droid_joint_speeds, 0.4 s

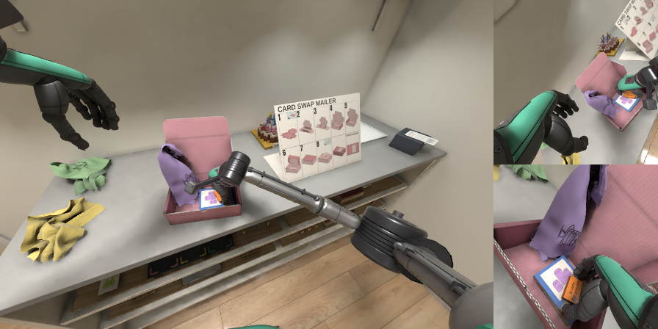R joints 57 21 -63 100 28 -76 41, 518 40 44, 1 0 -100, 91 41 1, 62, tips 15 8 125, 21 85 126, 4 85 125, -12 85 121, -28 88 110. L joints 76 63 -30 124 78 -101 37, 442 235 335, 0 1 -100, -98 20 0, 51, tips 15 -14 124, 21 -80 125, 4 -81 125, -13 -81 122, -28 -83 109. Torso joints 233. Base. Head -6 33. Camera 149 -9 492, 75 -9 -66, -10 -99 1

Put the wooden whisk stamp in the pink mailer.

[0.16, 0.01, 0.08, 0.16, 0.16, -0.25, 0.02, 0.36, 0.000, 0.000, 0.000, 0.000, 0.000, 0.000, 0.000, 0.000, 0.000, 0.000, 0.000, 0.000, 0.000, 0.000, 0.000, 0.00, 0.00, 0.00, 0.00, 0.00, 0.00, 0.00, 0.46, 0.000, 0.000, 0.000, 0.000, 0.000, 0.000, 0.000, 0.000, 0.000, 0.000, 0.000, 0.000, 0.000, 0.000, 0.000, 0.001, 0.000, 0.000, 0.000, 0.00, 0.00]
